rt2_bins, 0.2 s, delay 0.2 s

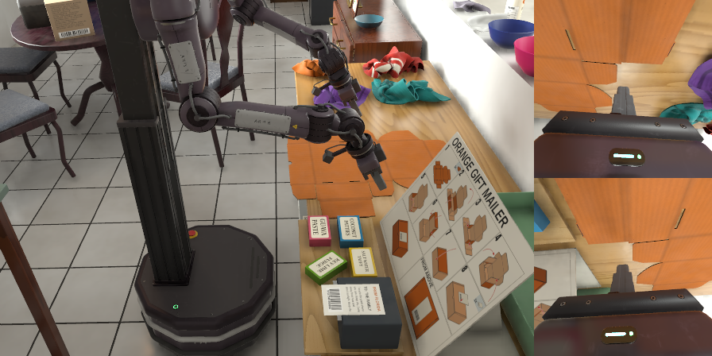R 564 -241 798, 47 1 -88, -2 100 0, 0. L 556 167 799, 45 1 -89, -2 100 0, 0. Base. Camera 313 -1296 1560, -4 82 -57, 100 2 -4

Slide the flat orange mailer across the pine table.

0 128 128 128 128 128 128 252 128 128 128 128 128 128 255 128 128 128
